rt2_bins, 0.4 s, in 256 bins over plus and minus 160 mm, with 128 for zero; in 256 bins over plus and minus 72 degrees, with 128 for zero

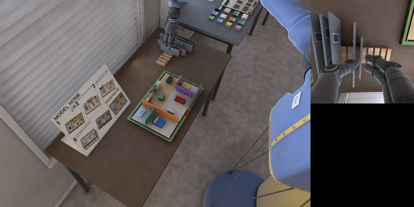R 758 -715 102, 2 7 -100, 28 96 7, 12, tips 0 -18 176, 15 17 178, -15 17 178. Base. Camera 526 592 1285, 14 -55 -82, -97 -26 1

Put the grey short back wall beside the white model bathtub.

0 128 127 112 128 128 128 244 128 131 127 128 126 127 128 125 127 128 128 128
